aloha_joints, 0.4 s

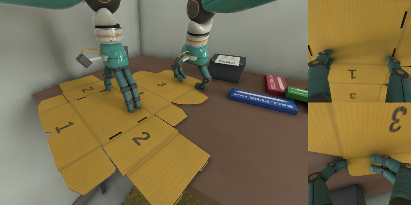R joints 99 18 -85 45 80 -66 -6, 651 -6 786, 25 -1 -97, 52 84 13, 47, tips 0 -35 131, 12 30 131, -12 29 130. L joints 77 57 -63 98 77 -84 -68, 494 196 796, 0 0 -100, 56 83 0, 126, tips 0 75 145, 12 -74 147, -12 -74 146. Torso joints 439. Base. Head 13 34. Camera 188 19 996, 81 19 -56, 23 -97 0
[1.337, 0.990, -1.108, 1.711, 1.337, -1.474, -1.179, 1.00, 0.000, 0.075, 0.145, 0.012, -0.074, 0.147, -0.012, -0.074, 0.146, 1.730, 0.316, -1.487, 0.788, 1.392, -1.153, -0.100, 0.38, 0.000, -0.035, 0.131, 0.012, 0.030, 0.131, -0.012, 0.029, 0.130, 0.439, 0.000, 0.000, 0.000, 0.228, 0.592]

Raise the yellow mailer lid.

[1.322, 0.981, -1.122, 1.700, 1.316, -1.454, -1.184, 0.93, 0.000, 0.068, 0.148, 0.012, -0.067, 0.149, -0.012, -0.069, 0.148, 1.769, 0.357, -1.511, 0.912, 1.324, -1.157, 0.004, 0.25, 0.000, -0.027, 0.129, 0.012, 0.030, 0.131, -0.012, 0.029, 0.130, 0.438, 0.000, 0.000, 0.000, 0.227, 0.592]
